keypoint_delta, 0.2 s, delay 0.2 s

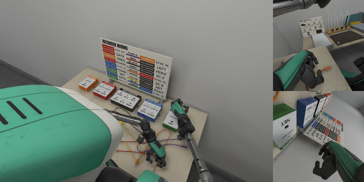R 270 729 624, 60 18 78, -79 -1 61, 11, tips 18 29 106, 18 66 108, 6 44 74, -10 40 66, -21 39 60. L 84 862 315, -21 89 -41, -89 0 46, 11, tips 18 -29 106, 17 -66 108, 6 -43 74, -10 -40 66, -21 -39 60. Base. Camera 917, -1 70 71, 100 1 0

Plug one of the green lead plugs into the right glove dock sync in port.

R500500500497500503504500498t500499500i500500500m500500500r500500500l500500500 L507520496498498496498498496t500500500i500500500m500500501r500500500l500500499 B500500500
